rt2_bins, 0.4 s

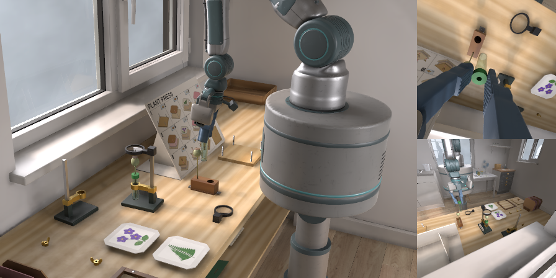R 393 -105 217, 17 1 -99, -1 100 0, 24. Camera -107 1435 882, 28 -88 -38, -95 -31 3

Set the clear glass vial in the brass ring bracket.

0 164 193 176 125 128 134 199
